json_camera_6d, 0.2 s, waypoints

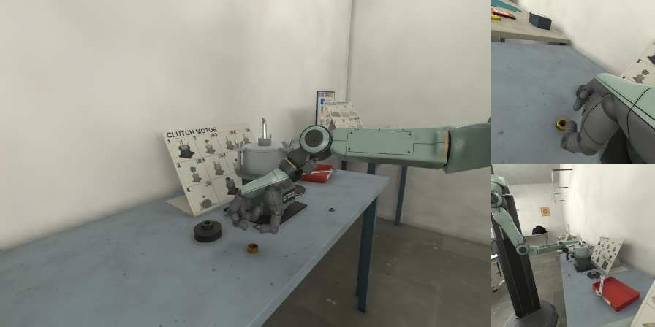R 17 166 555, -12 99 2, -96 -12 25, 14, tips 22 32 128, 23 78 130, 8 53 88, -14 49 79. Base. Camera 337, -4 -97 -24
{"arm": {"position": [0.017, 0.166, 0.555], "rotation": [-0.249, -0.009, -0.968, -0.961, -0.120, 0.248], "gripper": 0.014, "thumb": [0.022, 0.032, 0.128], "index": [0.023, 0.078, 0.130], "middle": [0.008, 0.053, 0.088], "ring": [-0.014, 0.049, 0.079]}, "base": [0.000, 0.000, 0.000]}

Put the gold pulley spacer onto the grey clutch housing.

{"arm": {"position": [0.017, 0.176, 0.557], "rotation": [-0.247, -0.013, -0.969, -0.961, -0.128, 0.247], "gripper": 0.016, "thumb": [0.022, 0.031, 0.129], "index": [0.023, 0.081, 0.131], "middle": [0.007, 0.053, 0.090], "ring": [-0.014, 0.049, 0.080]}, "base": [0.000, 0.000, 0.000]}
